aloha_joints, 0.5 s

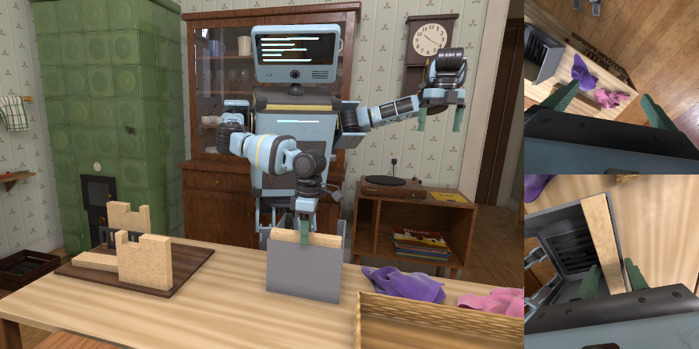R joints 101 8 -94 55 -91 83 -20, 596 -66 180, 0 0 -100, 92 -38 0, 46. L joints 142 62 -99 93 109 -111 34, 437 397 474, 0 0 -100, 0 100 0, 110. Torso joints 478. Base. Camera 1394 -277 543, -97 10 -22, 10 99 2
[2.483, 1.078, -1.732, 1.629, 1.901, -1.942, 0.591, 1.00, 1.768, 0.140, -1.645, 0.959, -1.594, 1.451, -0.356, 0.42, 0.478, 0.000, 0.000, 0.000]

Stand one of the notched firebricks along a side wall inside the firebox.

[2.487, 1.076, -1.730, 1.629, 1.902, -1.944, 0.593, 1.00, 1.861, 0.259, -1.640, 1.097, -1.536, 1.514, -0.342, 0.53, 0.478, 0.000, 0.000, 0.000]
